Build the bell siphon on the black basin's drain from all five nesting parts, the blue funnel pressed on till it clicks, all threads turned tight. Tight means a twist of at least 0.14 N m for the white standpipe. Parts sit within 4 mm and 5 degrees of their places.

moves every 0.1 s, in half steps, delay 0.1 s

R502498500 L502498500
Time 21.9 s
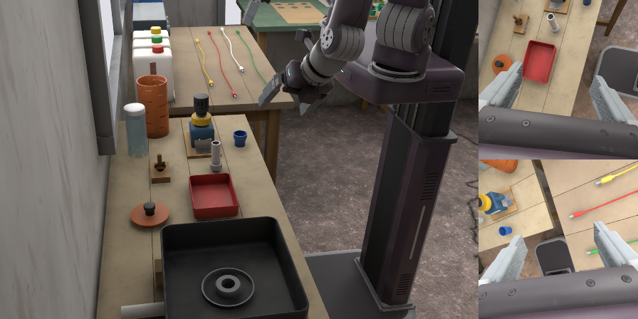C531 R509617667463590477498524597094e555509648 L527618504461579547592528528094e569508497

B500503500
B501509500
L501500496 B502519500
B503529500
B503538500
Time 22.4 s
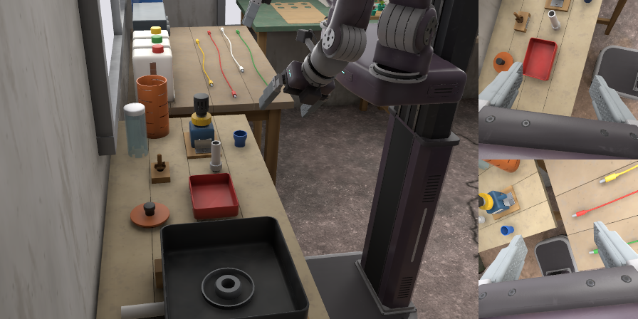C531 R509618663463590476498525597094e556509645 L527617500461580547592528528094e569508494

B504547500
B505554500
B506560500
B506565500
B506569500
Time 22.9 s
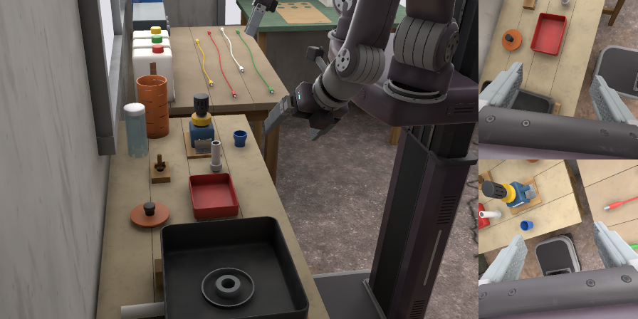C531 R511617635463590476498525597094e558509620 L529618472461579547592528528094e571508469

B507571500
B507573500
B507572499
B506569499
B506566500
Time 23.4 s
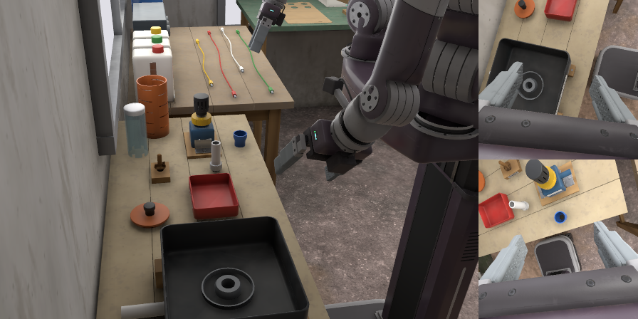C531 R514617598463590477498524597094e560509583 L532618435461579547592528528094e573508432

R501500502 B506561500
B505554500
B504548500
B504540500
B503531500
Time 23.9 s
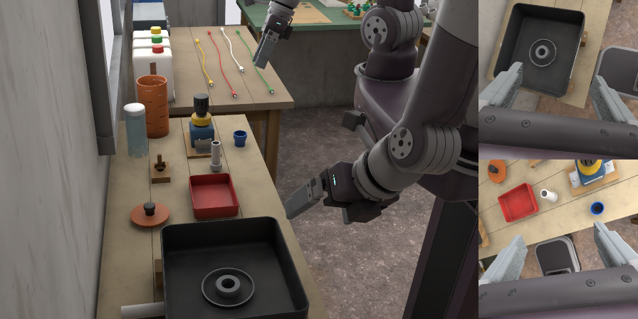C531 R516617568463590477498524597094e563509552 L534618405461579547592528528094e576508401

B502521500
B501512500
hold
hold
hold
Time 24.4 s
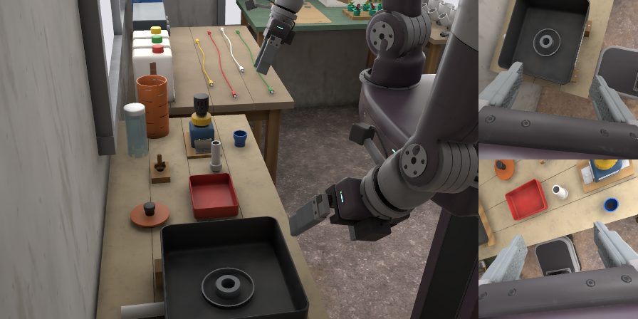C531 R517617561463590477498524597094e563509542 L535618398461579547592528528094e576508392

hold
hold
hold
hold
hold
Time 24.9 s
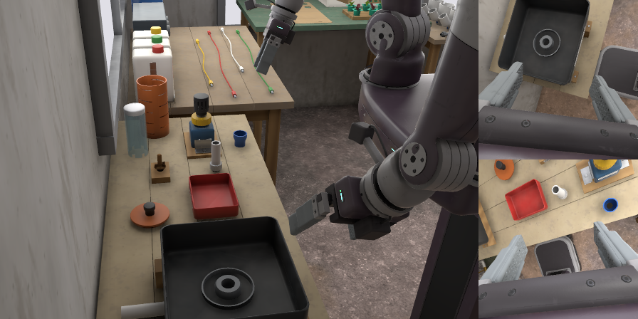C531 R517617561463590477498524597094e563509542 L535618398461579547592528528094e576508392

hold
R490506491501496496500
R475516482502490490500
R463536475504484484500
R455556471506480481500
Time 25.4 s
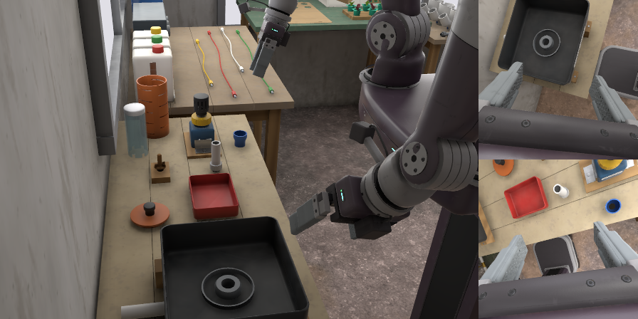C531 R513620559469592476494524597094e560510542 L535618398461579547592528528094e576508392

R450572468511478480500
R446580467515476479500
R448584469517476481500
R449582472520476484500
R455576473519478490500
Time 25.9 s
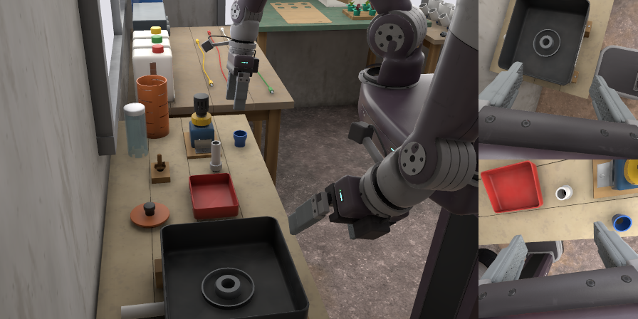C531 R500640551492598482478516596094e539523543 L535618398461579547592528528094e576508392

R460570476518478494500
R467562482517482496500
R472552487515484497500
R481544492512488501500
R489534495510490502500
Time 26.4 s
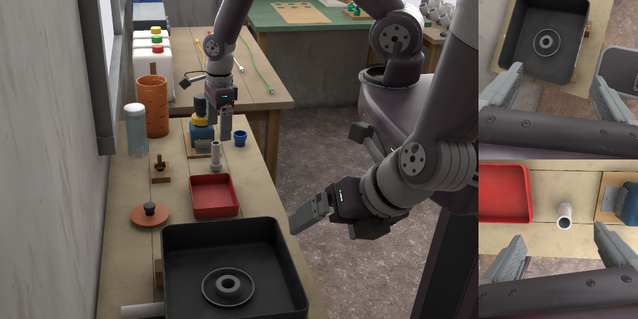C531 R490657546500600497462503593094e523538536 L535618398461579547592528528094e577508392

R497520497
R500506498502498500500
hold
hold
hold
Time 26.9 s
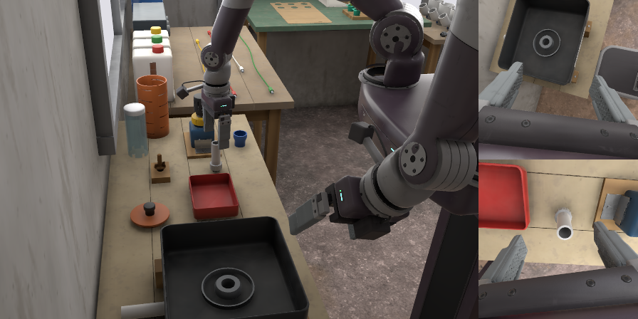C531 R489661546500600500459500591094e520542535 L535618398461579547592528528094e577508392

hold
R502496500
R504496501
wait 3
R501510506500500500464
R501524513
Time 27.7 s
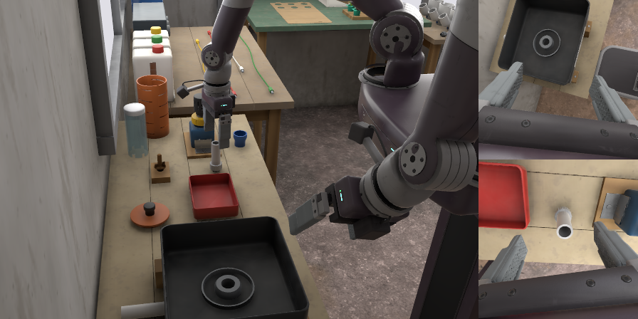C531 R489660546500600500459500591094e521541535 L535618398461579547592528528094e576508392

R501536515
R500542510
R501540506
R501534502
R502526500
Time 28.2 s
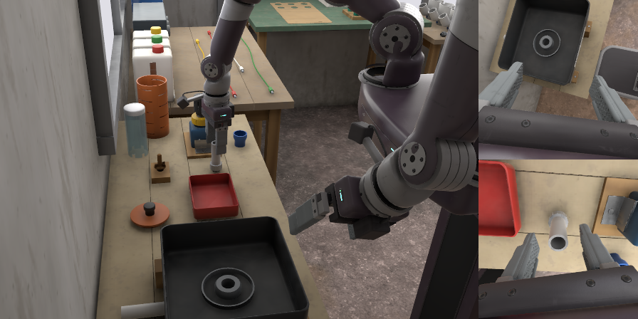C531 R489670548500600500459500591058e518550537 L535618398461579547592528528094e576508392

R502520499
hold
hold
hold
R504498501500500500460
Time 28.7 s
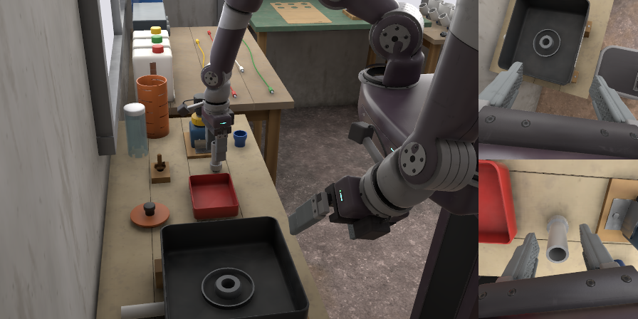C531 R489674549500600500459500591058e517553538 L535618398461579547592528528094e576508392

hold
hold
hold
R500490498500498500500
R500476498500492500500
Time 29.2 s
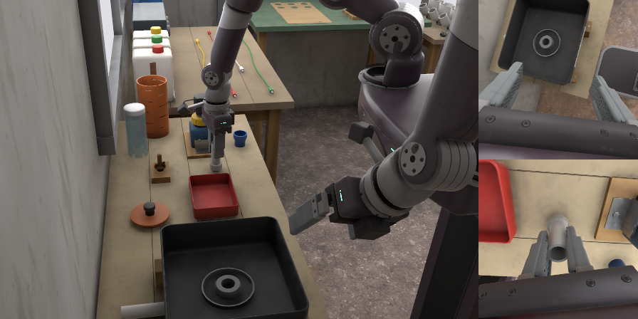C531 R489674549500600500459500591024e517553538 L535618398461579547592528528094e576508392

R502462492500474500500
R505456481500450500500
R506454464500430500500
R507456450500414500500
R508460440500406500500
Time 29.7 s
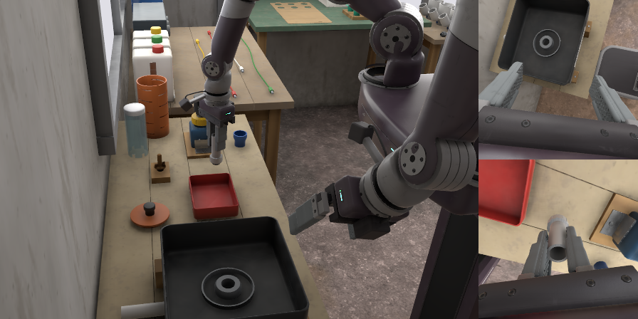C531 R490665545500600500432500573024e519545535 L535618398461579547592528528094e576508392

R509464436500404500500
R507466436500404500500
R507468434500404498500
R510470432500404498500
R510472432498404500500
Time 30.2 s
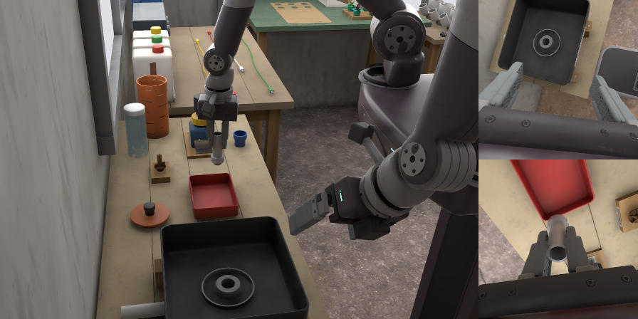C531 R491656529500600501400500497024e521536523 L535618398461579547592528528094e576508392

R510474432498404500500
R510476432500404500500
R508478432500406500500
R508478432500406498500
R508478432500404498500
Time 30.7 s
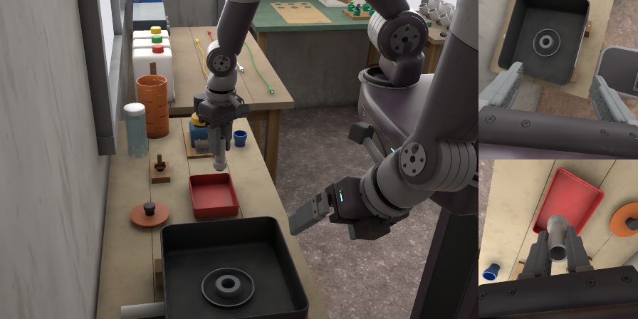C531 R493650511499600501438500422024e525531511 L535618398461579547592528528094e576508392

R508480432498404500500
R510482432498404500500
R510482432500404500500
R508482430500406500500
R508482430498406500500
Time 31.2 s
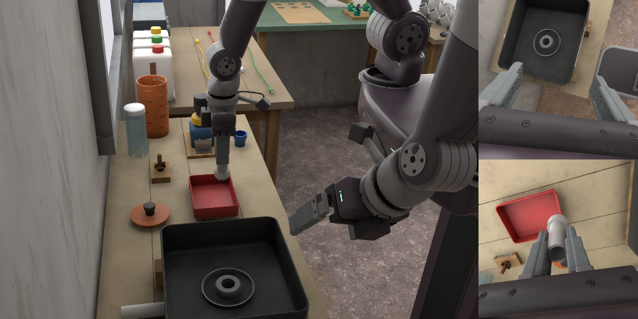C531 R494645493500600501519501402024e529527500 L535618398461579547592528528094e576508392

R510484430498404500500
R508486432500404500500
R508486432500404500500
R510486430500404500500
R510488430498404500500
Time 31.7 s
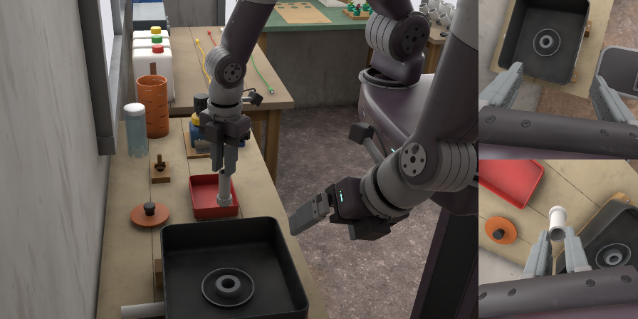C531 R496641474500600501587500451018e532527489 L535618398461579547592528528094e576508392

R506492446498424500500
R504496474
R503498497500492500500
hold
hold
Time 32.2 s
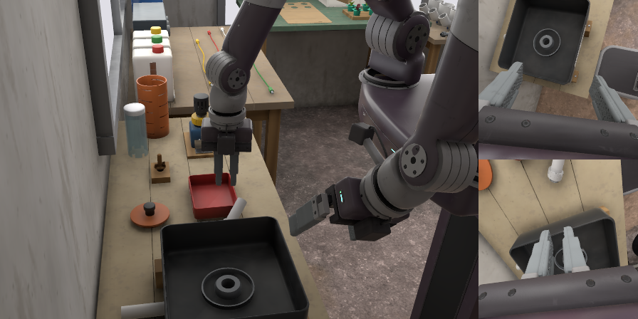C531 R497640463500600501600500500018e534527483 L535618398461579547592528528094e576508392

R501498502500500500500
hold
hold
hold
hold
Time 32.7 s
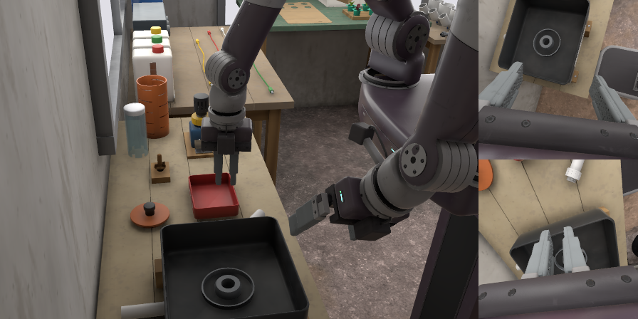C531 R497640463500600501600500500018e534527483 L535618398461579547592528528094e576508392

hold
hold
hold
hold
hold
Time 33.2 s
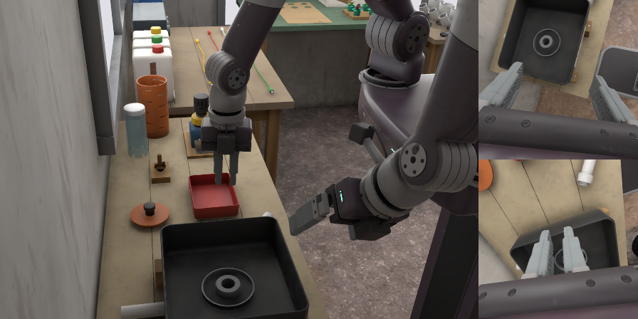C531 R496640463500600501600500500018e534527483 L535618398461579547592528528094e576508392

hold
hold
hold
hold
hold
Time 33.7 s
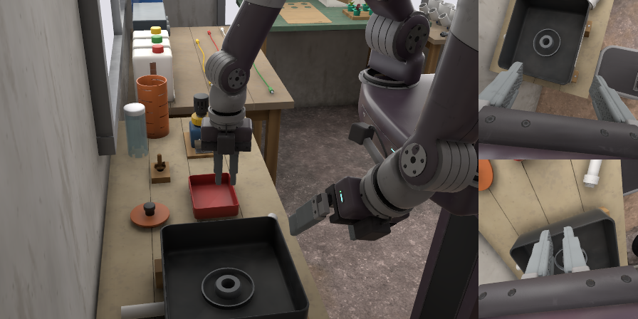C531 R496640463500600501600500500018e534527483 L535618398461579547592528528094e576508392

hold
hold
R501498502500502500540
R503496503499512498540
R507494504499526494540
